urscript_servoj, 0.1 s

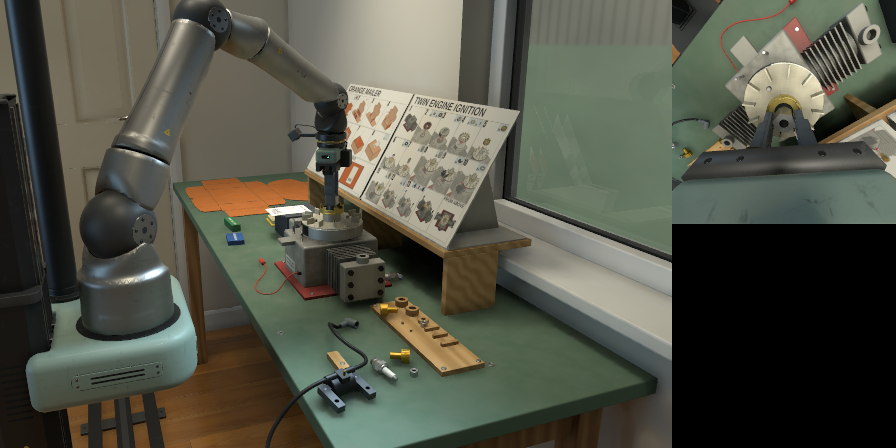R joints -42 30 -14 92 8 59 58, 504 293 189, 0 0 -100, 53 84 0, 29. Torso joints 487. Base. Camera 42 -991 539, 33 90 -29, 94 -35 0
servoj([-0.7389, 0.5321, -0.2434, 1.5999, 0.1424, 1.0257, 1.0184])
rq_move(187)
set_torso([0.487])
set_base([0.000, 0.000, 0.0000])

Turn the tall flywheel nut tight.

servoj([-0.8120, 0.5455, -0.3450, 1.5963, 0.2038, 1.0346, 1.4445])
rq_move(254)
set_base([0.000, 0.000, -0.0002])
